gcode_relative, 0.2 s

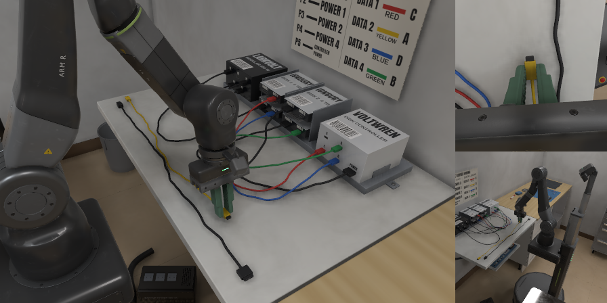R 385 -103 32, 0 -17 -99, -100 -4 0, 13. Base. Camera 114 -567 575, 41 69 -59, 86 -51 1

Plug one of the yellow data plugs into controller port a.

G91 G1 X4.2 Y7.6 Z26.4 A0.0 B0.0 C6.4 S0.0
